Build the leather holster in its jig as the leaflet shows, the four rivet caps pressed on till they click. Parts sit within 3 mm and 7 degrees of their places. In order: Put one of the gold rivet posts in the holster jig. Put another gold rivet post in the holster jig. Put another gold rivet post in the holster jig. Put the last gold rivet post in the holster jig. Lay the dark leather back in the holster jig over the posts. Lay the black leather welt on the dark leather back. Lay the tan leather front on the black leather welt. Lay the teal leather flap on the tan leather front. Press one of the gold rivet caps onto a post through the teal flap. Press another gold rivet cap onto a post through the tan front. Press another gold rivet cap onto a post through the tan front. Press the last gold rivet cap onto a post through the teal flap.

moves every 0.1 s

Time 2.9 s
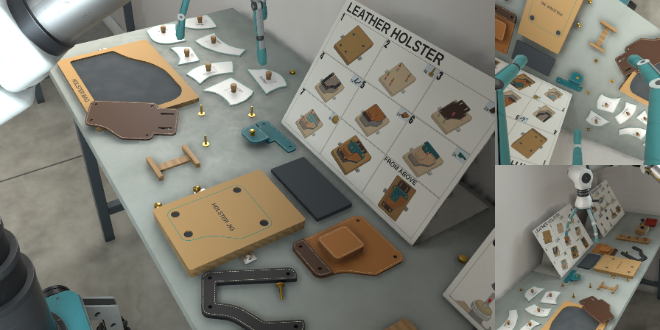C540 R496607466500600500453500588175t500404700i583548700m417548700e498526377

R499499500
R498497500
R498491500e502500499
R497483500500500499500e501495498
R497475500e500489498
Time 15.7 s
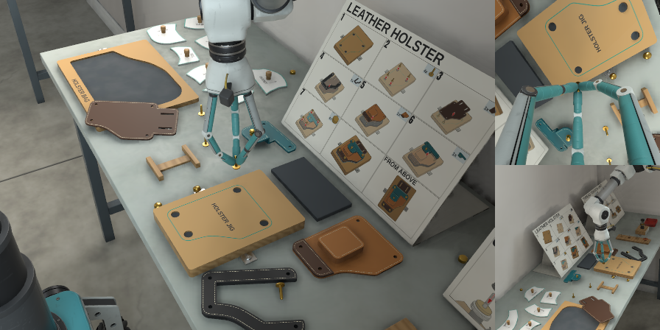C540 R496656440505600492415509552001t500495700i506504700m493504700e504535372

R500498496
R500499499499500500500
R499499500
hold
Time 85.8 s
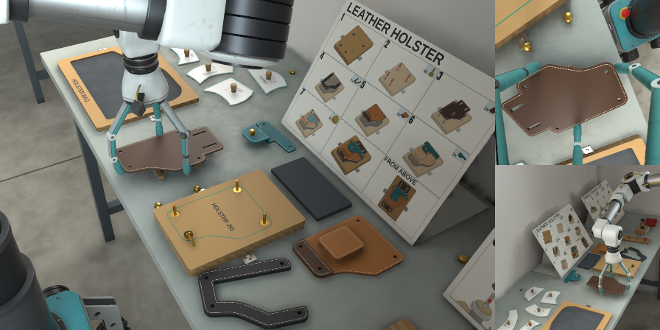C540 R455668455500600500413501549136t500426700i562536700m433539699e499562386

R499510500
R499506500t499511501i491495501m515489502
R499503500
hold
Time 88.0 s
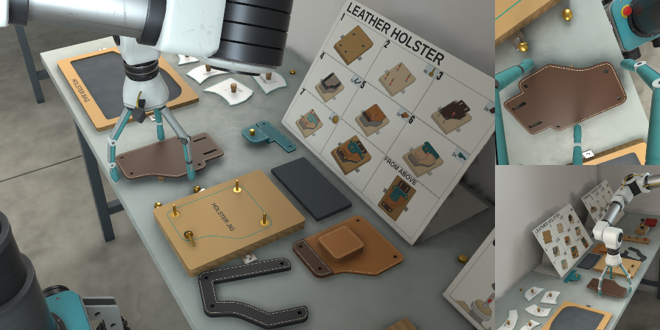C540 R456670455501600500413500549156t500416699i573542700m427542700e499563386

R502461491498494499500t500512500i491494500m510494500
R508457478497491499500t500512500i491494500m509494500e511468481
R513460464497489500500t500512500i490495500m510494500e512466467
R519471451497488500500t500512500i490495500m510494500
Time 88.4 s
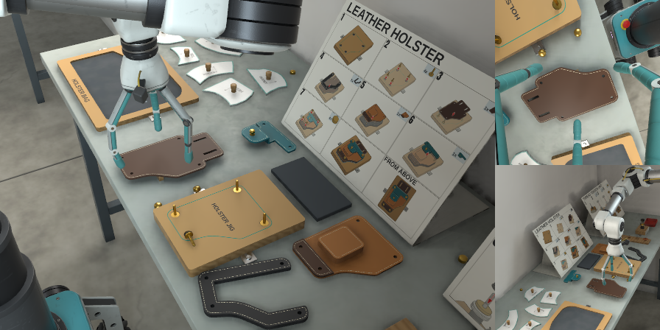C540 R458657449502600498409503541127t500432700i562535700m439535700e502554380

R522481444497488500500t500512500i490495500m510495500
R523490441497488499500t500512500i490494500m510495500
R524496440496488499500t500512500i490494500m510494500
R523499440496488500500t500512500i490494500m510494500e497485440
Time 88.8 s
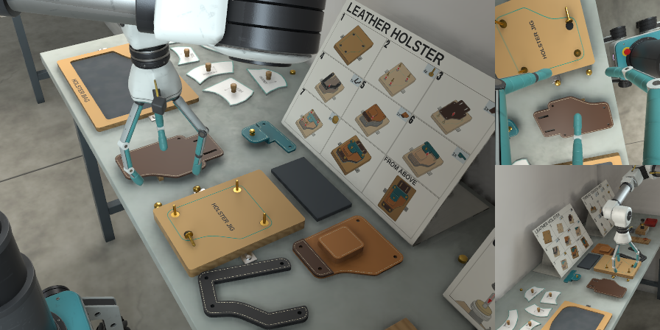C540 R466652429503600496404504528097t500448699i548528700m452528700e504547360

R523501441496488500500t500512500i490494500m510494500e494485439
R522504445497488500500t500512500i490494500m510494500e491487442
R520509450497489500500t500512500i490494500m510494500
R515512461497491500500t500512500i490494500m511494500
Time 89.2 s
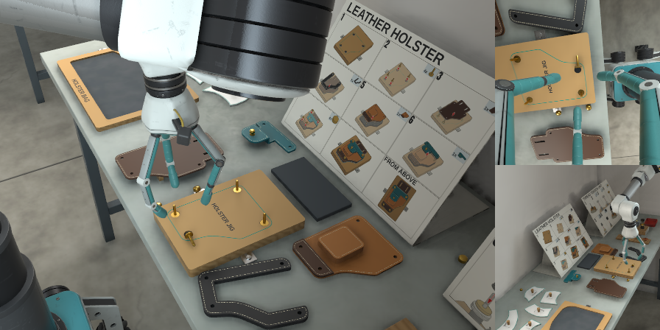C540 R475654409504600493401505514067t500464700i536521700m464521700e502543341

R510514473497494500500t500512500i489494500m511494500
R505512485498496499500t500511500i489494500m511494500
R502510493t500505500i489494500m510494500
R500505497t500503500i495497500m505497500
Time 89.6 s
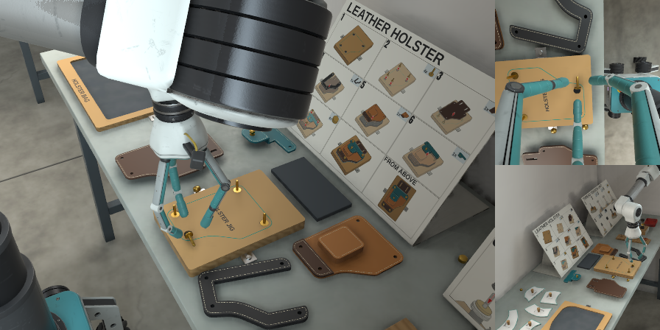C540 R478659402504599491400505508037t500477700i522513700m478513700e500544335

hold
Rt500506499i494497498m506497498
Rt500501500i498499500m502499500
Rt500499500
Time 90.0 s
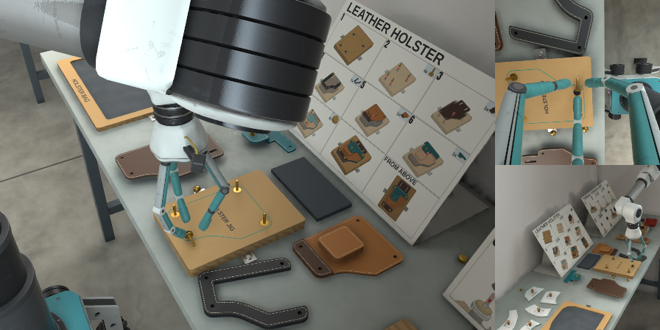C540 R478659402505599491400505507026t500481699i517510699m483510699e500544335

R499499501500499500500m498501501
hold
hold
hold
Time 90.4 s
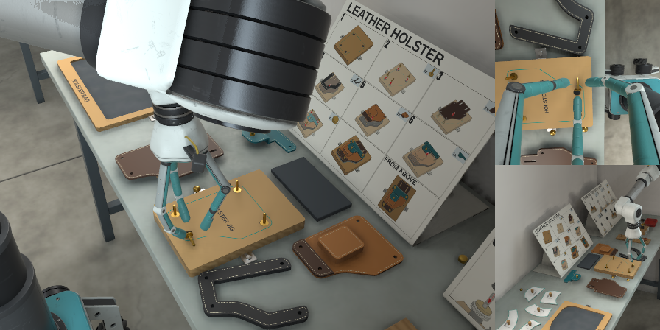C540 R478659402504599491400505507030t500478699i518511700m482511700e500544335

R500501496
R502503491
R503507489500499500500
R503510490
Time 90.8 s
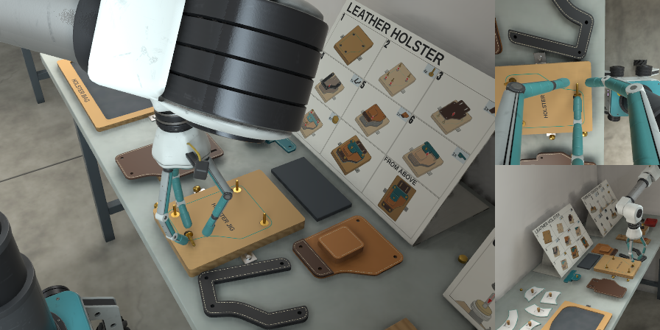C540 R479661399504599491400505506030t500478699i518511700m482511700e499545333

R502511494
R500510497
R499507499
R498505500
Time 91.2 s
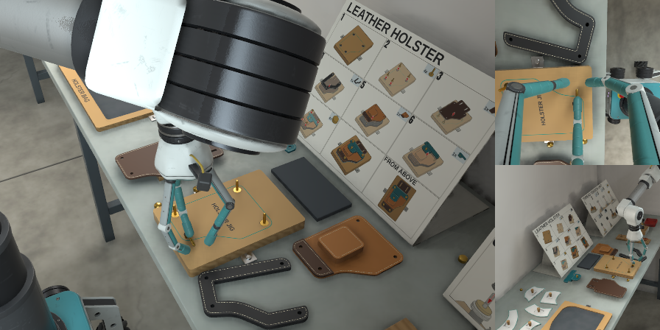C540 R480664398504599491400505506030t500478699i518511700m482511700e498546332

R498502502
R497501504
R497500507e502500507
R496500508e503499509
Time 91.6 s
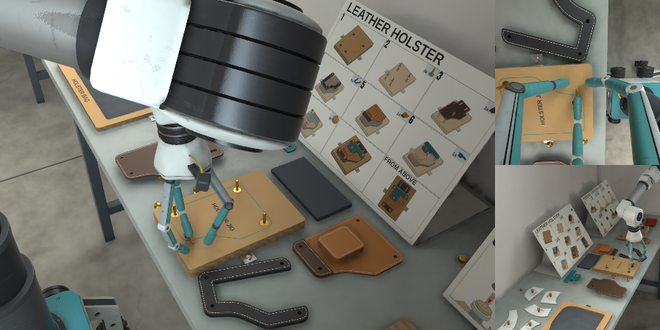C540 R479665399505599491400505506030t500478699i518511700m482511699e499547333

R496500508
R495500508
R496500508
R496501509m497501501
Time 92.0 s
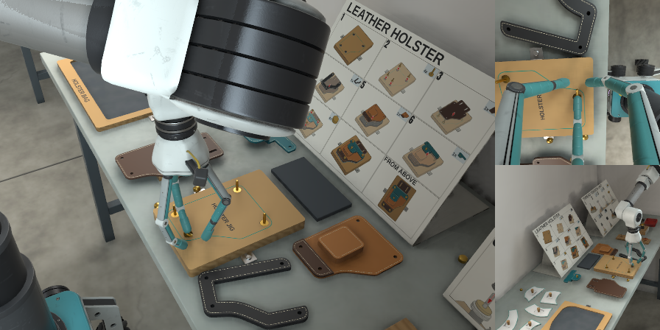C540 R478665402504599491400505506030t500478699i518511700m482510699e500547337

R496500509
R495500508m498501500
R495499507m500501500
R495499507m501500500
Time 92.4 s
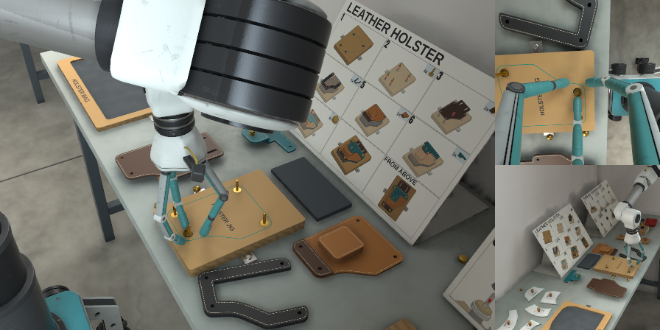C540 R477666404504599491400505506031t500478699i518511700m481511700e501548340

R496494505
R497488504
R498482502502501501500
R498479501505503502500
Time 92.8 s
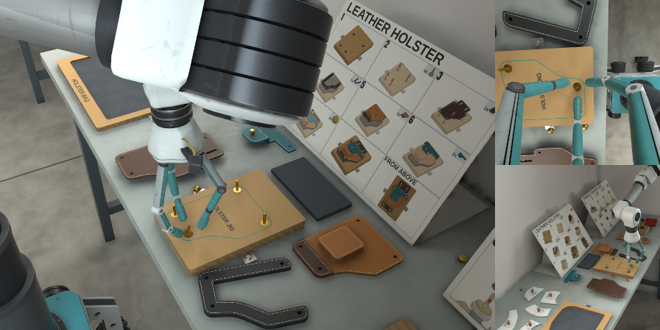C540 R476662406504600492400504506030t500478699i518511700m482511700e501547340

R499481501506504503500
R499485500506505503500
R499491501505504502500
R498495502
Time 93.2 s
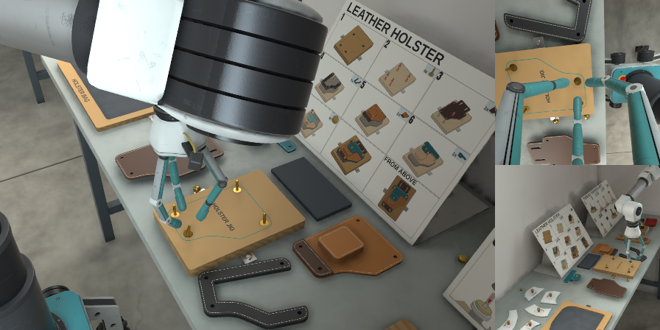C540 R476658406501600499401501512030t500478699i518511700m482511700e499545332

R498497502502501501500
hold
hold
R498499500
hold
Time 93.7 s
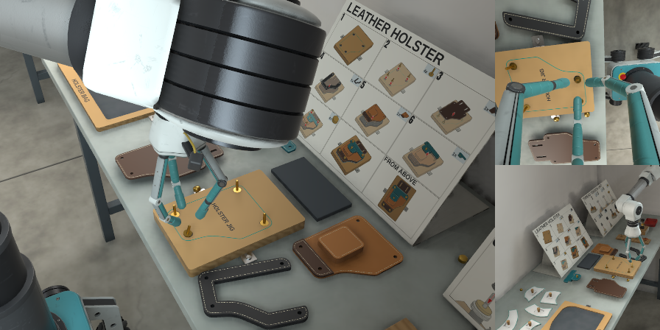C540 R476657406500600500401500512030t500478699i518511700m482511700e498545331

hold
R499500500500498500500t500505500i495497500m505497500
R499501500500495500500
R499503500500490500500t500505500i495497500m505497500e500497500
R499505500500484500500i497498499m502498499
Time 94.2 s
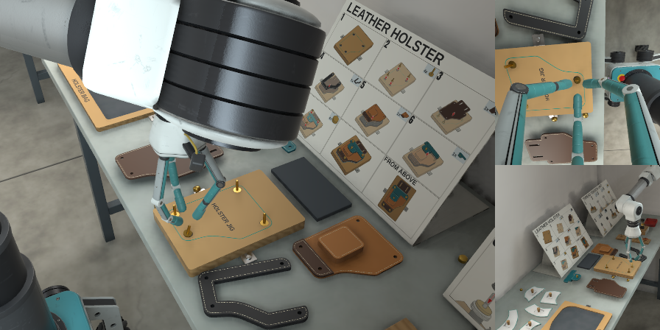C540 R476658406500600500400500507019t500483699i513508700m486508700e498545331

R500506500500480500500t500504499i494496498m506496498
R499506500500478499500t500501500i498499500m502499500
R499506500500479499500t500503499i496497499m504498499
R499505500500481500500t500500501i503501501m498501501
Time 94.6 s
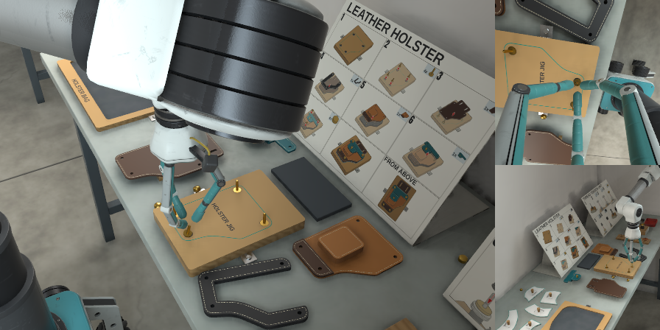C540 R476660406500600500401500483012t500486699i510506699m490506699e499544332

R499507500500486500500m498501501
R499509500500490500500i503502501
R498510500
R499509501
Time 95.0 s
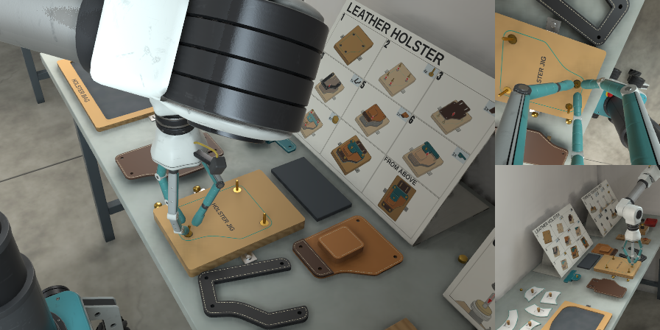C540 R476663406500600500405500469014t500486700i512507699m488507700e499545334

R499506501
hold
hold
Rt500504500i498499500m503498500
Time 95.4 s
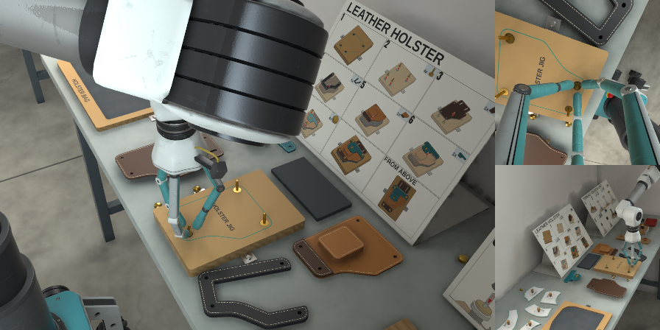C540 R476665406500600500405500469014t500486700i512507699m488507700e499546334

Rt500506500i496498500m505497500
Rt500506500i496498500
Rt500506500i496498500m505497500
Rt500506500i496497500m505497500
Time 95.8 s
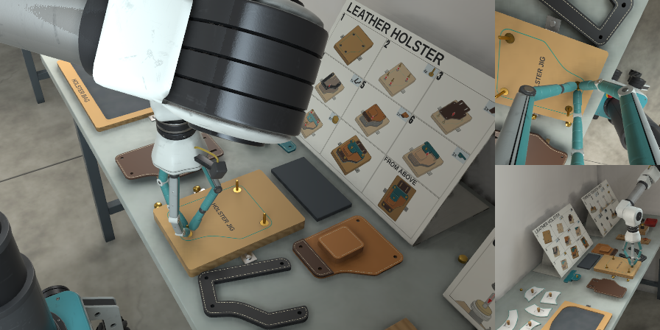C540 R476665406500600500405500469004t500493700i508505700m493504700e499546334

Rt500501500i499500500m501500500
Rt500505498i494497498m506497497
Ri494496497
Rt500506498i493495497m508495497
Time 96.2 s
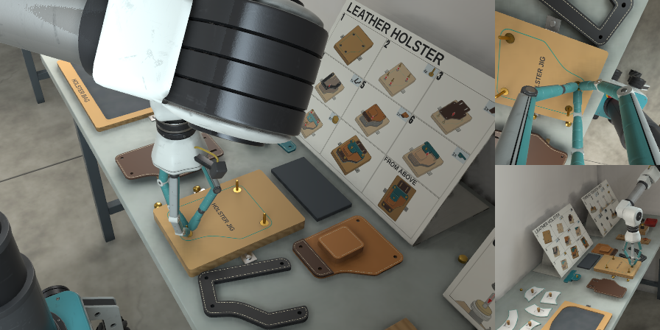C540 R476665406500600500405500469001t500495700i508505700m494503700e499546334

R499498500
R499495500i493496497m507496497
R499492500e500493497
R498489501
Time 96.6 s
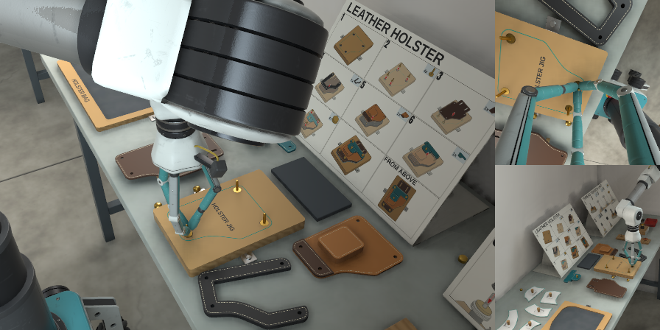C540 R476664406500600500405500469001t500495700i508504700m494503700e499546334

R498485501
R498482502
R497481503
R496483503
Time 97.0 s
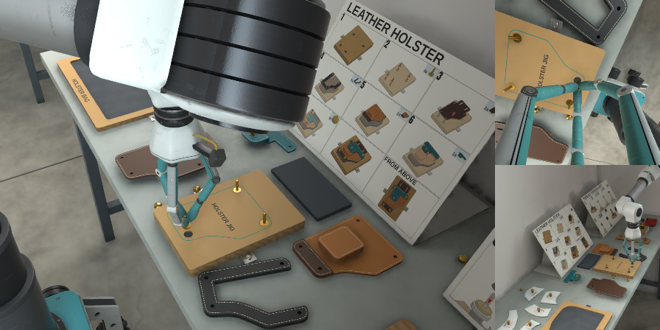C540 R476659407500600500405500469001t500495700i507504700m494503700e499543333

R497487503
R497491503
hold
hold
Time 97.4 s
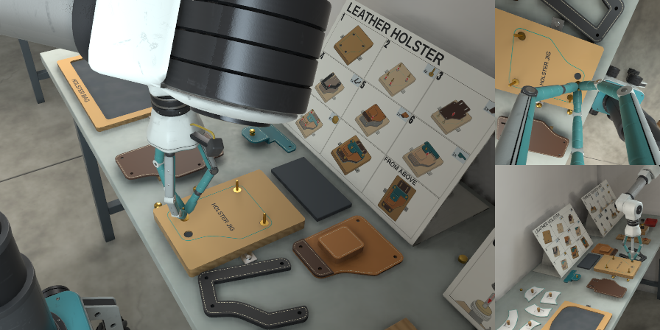C540 R475656407500600500405500469001t500495700i507504700m494503700e499541333

hold
R499499500i493497498m507497498
hold
hold
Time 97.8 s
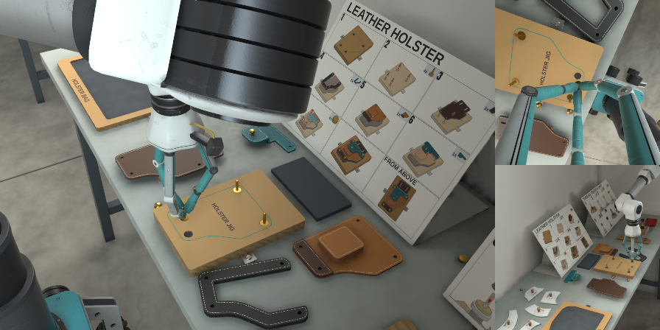C540 R475655407500600500405500469001t500495700i508505700m494504700e499541333

R499499500501498500500
R498499500501497499500
R497499499503494498500
R496499499503491496500
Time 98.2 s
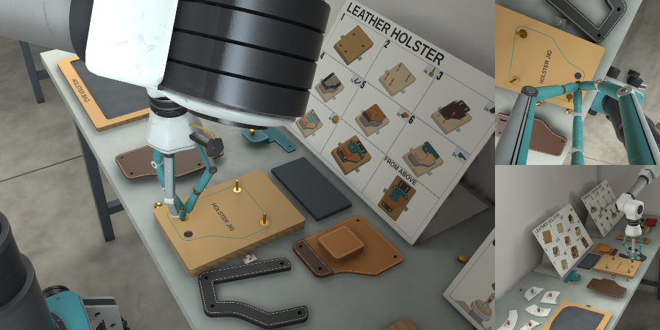C540 R475655407501600502406502465001t500495700i508505700m494504700e499541332

R497499499504490496500
R496498499504491496500
R497499499503493497500
R497499499502495498500
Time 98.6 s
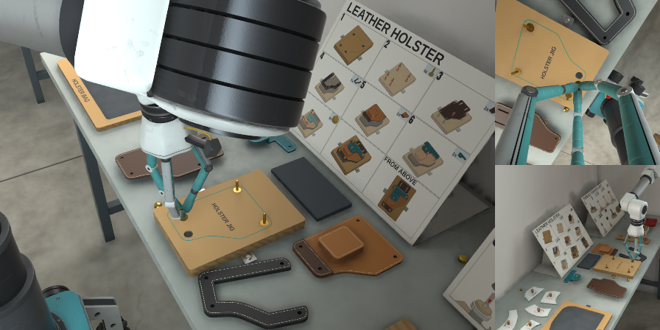C540 R474655407505600507411507456001t500495700i508505700m494504700e498541329

R498499500501496499500
hold
hold
hold
R500504499500500499500
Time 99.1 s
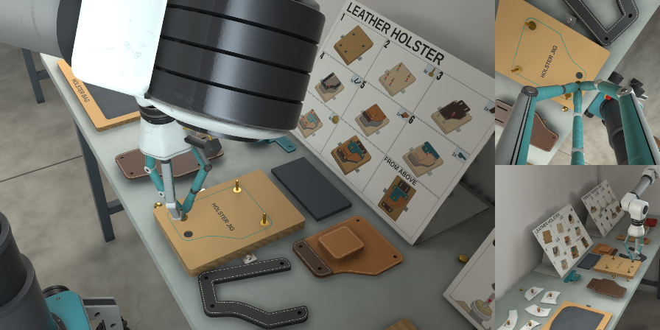C540 R474655407505600507412508453001t500495700i508505700m494504700e498541329

R502509497
R502516497e499506499
R502519499e501505502
R501518500t500504499i492496497m508497497e501506503
